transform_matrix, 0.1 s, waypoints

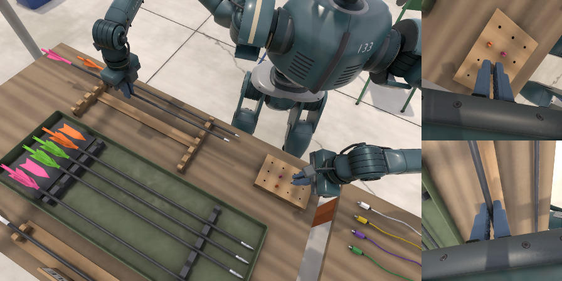R 206 -555 925, 0 1 -100, -95 30 0, 7. L 384 0 908, -11 -30 -95, -99 -6 13, 7. Base. Camera 664 -260 1517, -50 -1 -87, -17 98 9
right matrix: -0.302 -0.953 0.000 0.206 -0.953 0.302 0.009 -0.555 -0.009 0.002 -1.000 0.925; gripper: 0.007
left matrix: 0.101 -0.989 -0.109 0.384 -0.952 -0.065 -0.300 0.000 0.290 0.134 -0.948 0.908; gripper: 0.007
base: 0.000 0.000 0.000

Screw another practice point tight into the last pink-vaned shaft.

right matrix: -0.308 -0.952 -0.002 0.248 -0.952 0.308 0.008 -0.580 -0.007 0.004 -1.000 0.970; gripper: 0.000
left matrix: 0.445 -0.877 -0.181 0.392 -0.791 -0.289 -0.539 -0.043 0.421 0.383 -0.822 0.931; gripper: 0.000
base: 0.000 -0.001 0.001
